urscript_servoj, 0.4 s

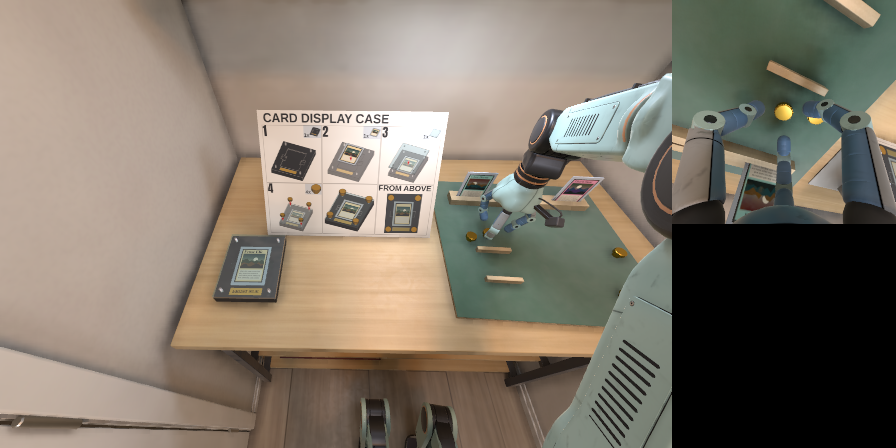R joints 16 22 91 3 57 -103, 486 -137 55, -1 0 -100, 7 100 0, 50, tips 0 -33 147, 28 16 146, -28 16 146. Torso joints 167. Base. Camera 55 216 571, 62 5 -79, 8 -100 0
servoj([0.2707, 0.3890, 1.5832, 0.0553, 0.9931, -1.7939])
rq_move(166)
set_thumb([0.000, -0.033, 0.147])
set_index([0.028, 0.016, 0.146])
set_middle([-0.028, 0.016, 0.146])
set_torso([0.167])
set_base([0.000, 0.000, 0.0000])

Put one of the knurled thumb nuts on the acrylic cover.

servoj([0.2692, 0.4010, 1.5852, 0.0553, 0.9788, -1.7926])
rq_move(178)
set_thumb([0.000, -0.028, 0.146])
set_index([0.024, 0.013, 0.145])
set_middle([-0.023, 0.013, 0.145])
